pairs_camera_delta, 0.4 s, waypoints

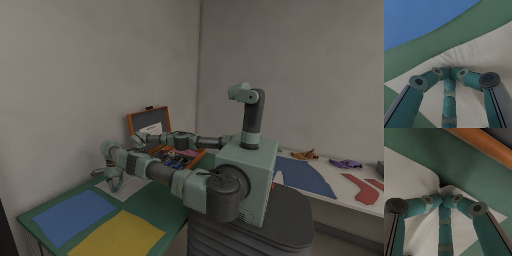R -329 292 1116, -3 96 27, 87 16 -46, 5, tips 0 -19 144, 5 -3 145, -4 -3 145. L -420 333 958, -3 96 27, -87 -16 46, 0, tips 0 13 147, 6 -1 148, -6 0 148. Base. Camera 622, 4 -96 -28

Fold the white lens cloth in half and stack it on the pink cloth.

R: position x=+0 y=+2 z=+0 rotation rx=+0.2 ry=-0.2 rz=+0.1 grip=+12 thumb thumb_x=+0 thumb_y=+6 thumb_z=-3 index index_x=-20 index_y=-5 index_z=-13 middle middle_x=+20 middle_y=-6 middle_z=-13 | L: position x=+1 y=+4 z=+1 rotation rx=+0.3 ry=+0.1 rz=+0.3 grip=-1 thumb thumb_x=+0 thumb_y=-11 thumb_z=+0 index index_x=-5 index_y=+0 index_z=-2 middle middle_x=+3 middle_y=-2 middle_z=-1 | base forward=+0 left=+0 turn_left=+0.0
